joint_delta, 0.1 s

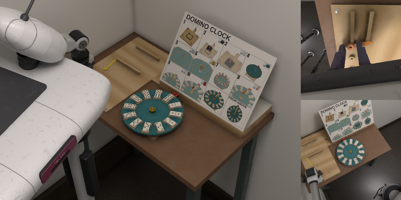R joints -80 99 105 105 85 73 69, 667 240 22, 0 0 -100, 100 -4 0, 26. Torso joints 628. Base. Camera -527 -735 1422, 62 35 -70, 47 -88 -2

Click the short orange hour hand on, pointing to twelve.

R500500500500500500500474 B500500500
